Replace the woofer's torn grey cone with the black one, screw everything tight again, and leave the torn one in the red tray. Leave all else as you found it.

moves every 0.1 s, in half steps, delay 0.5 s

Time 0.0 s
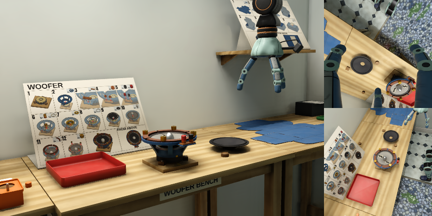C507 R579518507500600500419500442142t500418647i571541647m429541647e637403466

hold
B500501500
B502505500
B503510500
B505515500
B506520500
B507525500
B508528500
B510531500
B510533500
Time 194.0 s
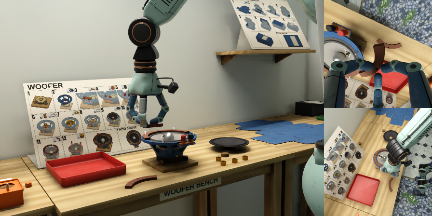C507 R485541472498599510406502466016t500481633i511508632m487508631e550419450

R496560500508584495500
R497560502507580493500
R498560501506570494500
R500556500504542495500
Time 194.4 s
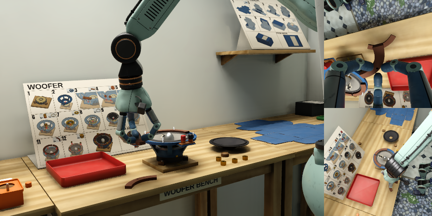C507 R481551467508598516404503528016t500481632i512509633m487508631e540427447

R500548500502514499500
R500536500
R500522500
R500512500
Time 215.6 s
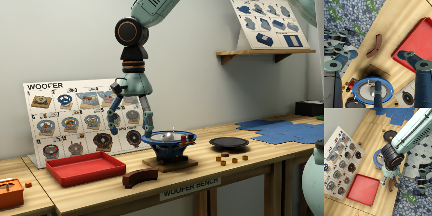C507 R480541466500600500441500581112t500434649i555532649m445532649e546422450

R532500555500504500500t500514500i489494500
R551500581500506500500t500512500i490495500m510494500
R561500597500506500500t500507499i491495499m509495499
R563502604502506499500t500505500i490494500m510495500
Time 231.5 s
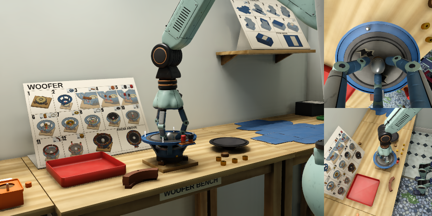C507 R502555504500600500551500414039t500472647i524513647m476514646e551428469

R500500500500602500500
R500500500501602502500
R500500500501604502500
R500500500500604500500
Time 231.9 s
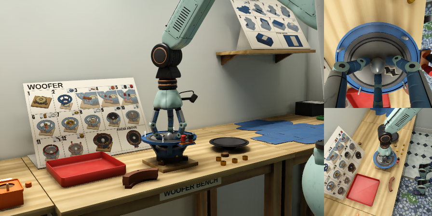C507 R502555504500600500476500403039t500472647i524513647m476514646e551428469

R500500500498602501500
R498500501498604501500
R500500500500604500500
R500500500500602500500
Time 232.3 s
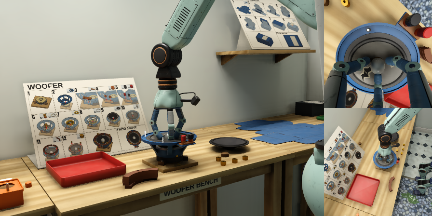C507 R502555504500600500415500448039t500472647i524513647m476514646e551428469

R500500500500602500500
R500500500500602500500
R500500500501604502500
R500500500501604502500
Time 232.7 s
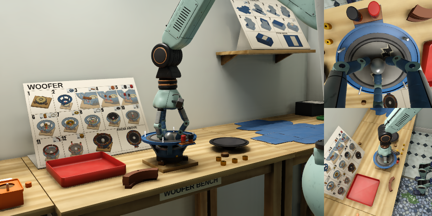C507 R502555504500600500403500525039t500472647i524513647m476514646e551428469

R500500500500602500500
R500500500498602501500
R500500500500602500500
R500500500500602500500
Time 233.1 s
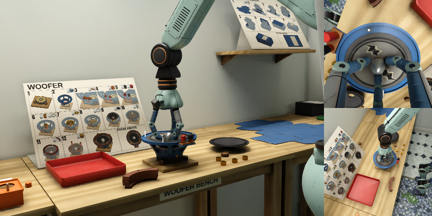C507 R502555504500600500449500586039t500472647i524513647m476514646e551428469

R499500498501604502500
R500500500501604502500
R500500500500604500500
R500500500500602500500
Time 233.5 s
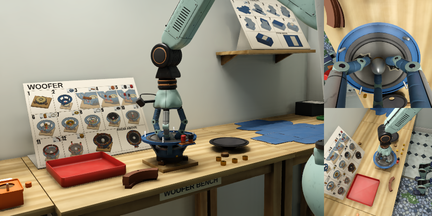C507 R502555504500600500525500597039t500472647i524513647m476514646e551428469

R500500500500602500500
R500500500500604500500
R500500500500580500500
R500500500500538500500
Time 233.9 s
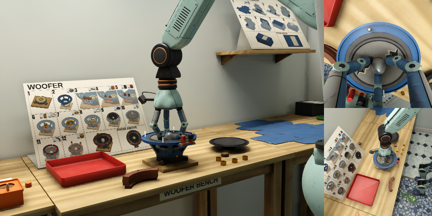C507 R502555504500600500586500551039t500472647i524513647m476514646e551428469

hold
hold
Rt500506500i495498500m504498500
hold
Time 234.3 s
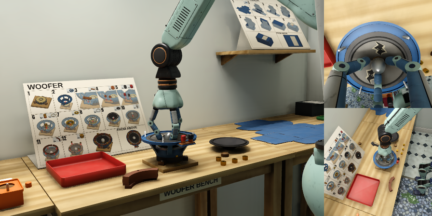C507 R502555504500600500597500475039t500472647i524513647m476514646e551428469

Rm504498500
Rt500506500i498499500m504498500
R500500500500494500500t500501500i500500499m504498500
R500500500500456500500m504498500
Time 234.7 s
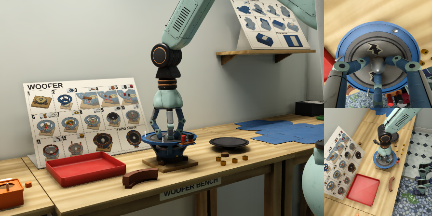C507 R502555504500600500591500459039t500472647i524513647m476514646e551428469

R502500499500418500500t500504499i497498499m502499499
R502500499500402500500t500509497i491495497m507496497
R500500500500396500500t500513495i487492495m512494494
R500500500500398500500t500513494i486491493m514493492
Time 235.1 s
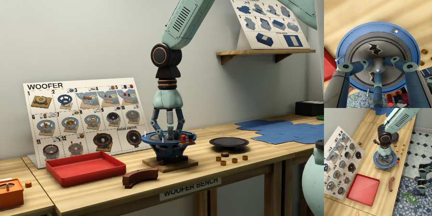C507 R502555504500600500592500460029t500478647i521512647m481511647e551428469

R500500500500396500500
R501500502500396500500m514494493
R501500502500396500500t500511495
R498500501500396500500i488490494
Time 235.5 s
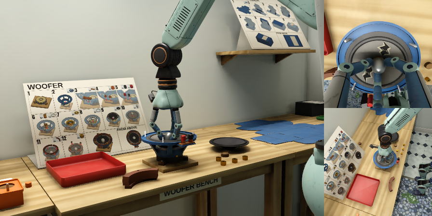C507 R502555504500600500598500519026t500480647i519512646m482510647e551428469

R498500501500398500500
R498500501500398500500
R498500501500394500500
R498500501502396499500
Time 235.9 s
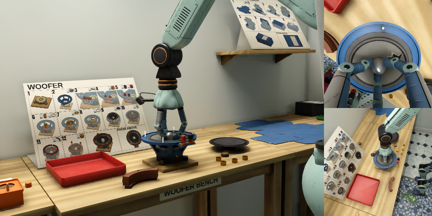C507 R502555504500600500555500583025t500480647i518512646m482509646e551428469

R497500499502398499500
R496500500499396498500m515495493
R496500500499394498500
R497500499500396500500
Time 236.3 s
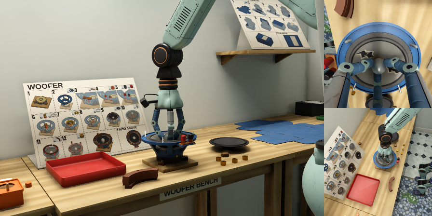C507 R503555504500600500480500598025t500480647i518512646m482509646e552428469

R496500498500396500500
R496500498500398500500
R496500498500396500500
R498500497500398500500
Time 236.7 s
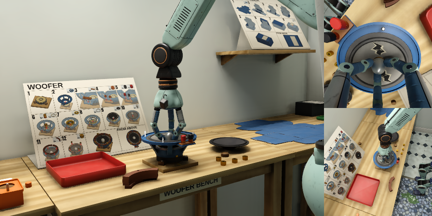C507 R503555504500600500417500555025t500480647i518511646m482509646e551428469

R498500497500398500500i489490494m515496493
R498500497500396500500
R498500497500396500500
R500500496500396500500
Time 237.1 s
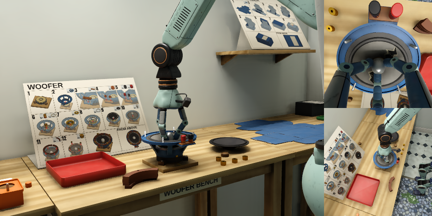C507 R503555504500600500402500480025t500480647i518511646m482509646e552428469

R500500496502396499500
R501500497502396499500
R501500497500398500500
R501500497500396500500
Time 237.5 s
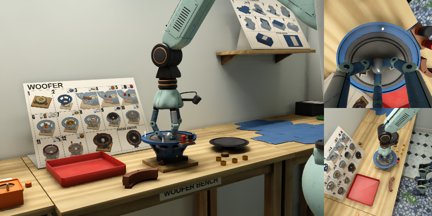C507 R502555504500600500445500417025t500480647i519510646m482509646e551428469

R501500497500404500500
R502500499499440498500
R502500499500480500500i487492493m513496494
hold
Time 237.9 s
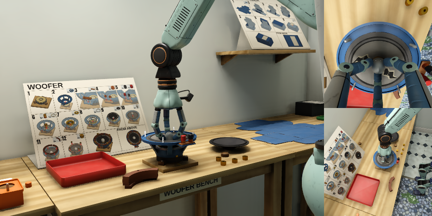C507 R502555504500600500521500402025t500480647i519510646m483509646e551428469

hold
Rt500509497i490494496m510497496
Rt500503499i496498499m503499499
Rt500499500i501500500m499501500
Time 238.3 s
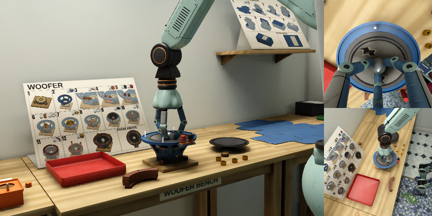C507 R502555504500600500569500428025t500480647i519510646m483510646e551428469

Rt500497500i503501500m497502500
Rt500495500i504502500m496503500
Rt500494499i505504500m495503500
Ri502502500
Rt500498499
R500500500500506500500
R500500500500544500500t500501500
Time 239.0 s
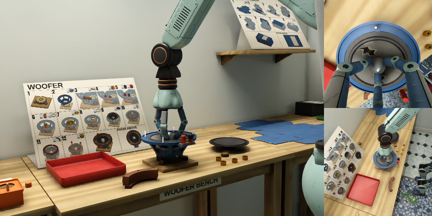C507 R502555504500600500569500428030t500477647i521511646m481511646e551428469

R500500500500584500500
R500500500500600500500
R500500500498602501500
R500500500498604501500
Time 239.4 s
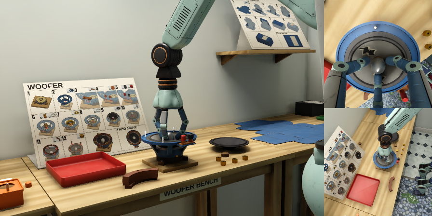C507 R502555504500600500569500428039t500472646i524513646m477513646e552428469

R500500500500602500500
R500500500500602500500
R500500500500604500500
R500500500500602500500
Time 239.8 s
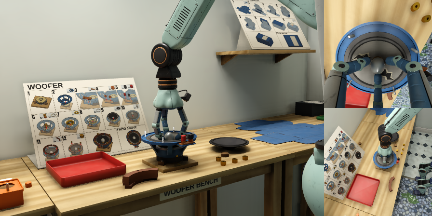C507 R502555504500600500515500401039t500473646i524513646m476514646e551428469

R498500501500602500500
R500500500500604500500
R500500500500602500500
R500500500498602501500
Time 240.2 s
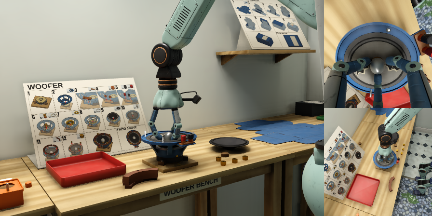C507 R502555504500600500440500420039t500473646i524513646m476514646e552428469

R500500500499604503500
R500500500500604500500
R500500500500602500500
R500500500500604500500
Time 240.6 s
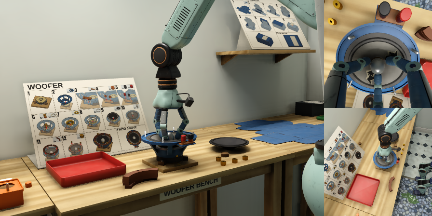C507 R502555504500600500401500485039t500473646i524513646m476514646e551428469

R500500500500604500500
R500500500500602500500
R500500500501602502500
R500500500501604502500
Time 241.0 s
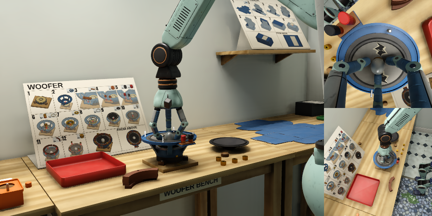C507 R502555504500600500420500560039t500473646i524513646m476514646e551428469

R500500500500604500500
R500500500500602500500
R500500500500604500500
R500500500501602502500
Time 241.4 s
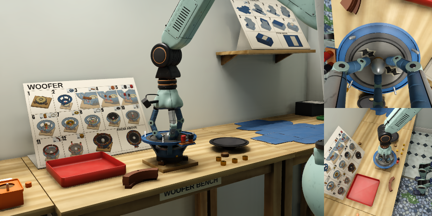C507 R502555504500600500485500599039t500473646i524513646m476514646e551428469

R500500500501604502500
R500500500498602501500
R500500500498604501500
R500500500500602500500
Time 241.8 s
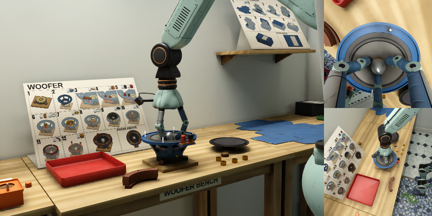C507 R502555504500600500560500580039t500473646i524513646m476514646e551428469

R500500500500596500500
R500500500500558500500
R500500500500522500500
hold
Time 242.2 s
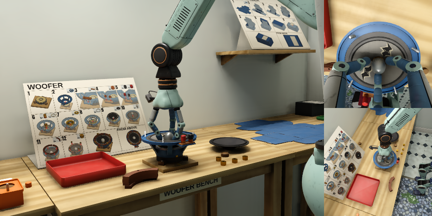C507 R502555504500600500599500514039t500473646i524513646m476514646e551428469

hold
Rt500504500i496499500m503498500
hold
Rt500504500
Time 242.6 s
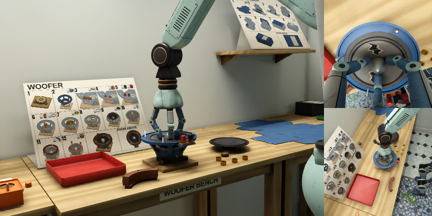C507 R502555504500600500591500459039t500473646i524513646m476514646e552428469

Rt500504500i497498500m503498500
Rt500504500i497498500m503498500
Rt500502500i501500500m503498500
R500500500500492500500t500499500m504498500
R500500500500456500500t500502499i497498499m502499499
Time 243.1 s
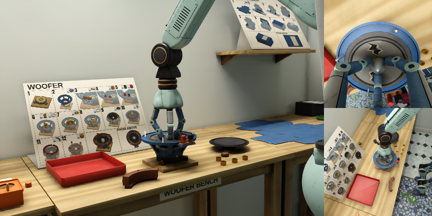C507 R502555504500600500591500459033t500476646i521513646m478512646e551428469

R500500500502418499500t500507497i492495497m506497497
R500500500502400499500t500510496i488493495m510495495
R500500500500396500500i489493495m511495494
R502500499500398500500t500509496i488492494m513494494
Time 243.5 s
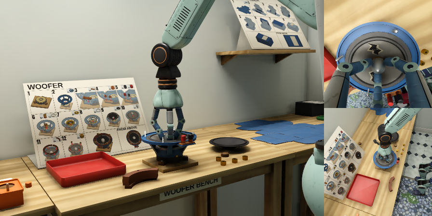C507 R502555504500600500592500460029t500478647i521512647m481511646e552428469

R500500500500396500500t500510496
R500500500499398498500m513495494
R501498502499398498500
R500500500500396500500
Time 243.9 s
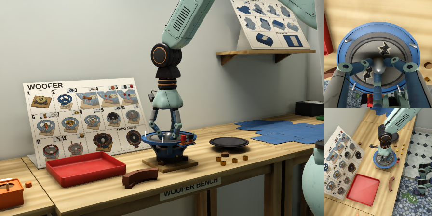C507 R502555504500600500598500519026t500480646i519512646m482509646e551428469

R498500501500396500500
R498498501500396500500
R498500501500398500500
R498500501500396500500
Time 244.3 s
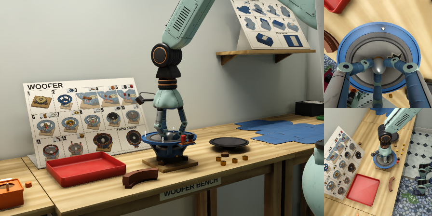C507 R502555504500600500555500583025t500480646i518512646m482509646e551428469

R498500501500396500500
R497500499500398500500i489491495m514496494
R497500499500398500500
R497500499500396500500
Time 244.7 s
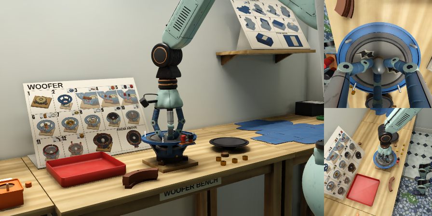C507 R503555504500600500480500598025t500480646i518512646m481509646e552428469

R497500499500396500500
R496500498500398500500
R496500498502396499500
R496500498502396499500
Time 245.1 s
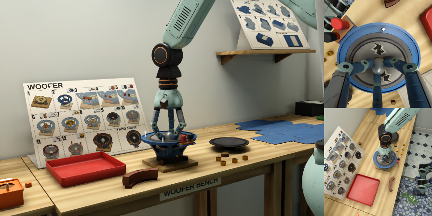C507 R503555504500600500417500555025t500480646i518512646m481509646e552428469

R498500497500398500500
R498500497500398500500m514497494
R498500497500396500500
R498500497500398500500
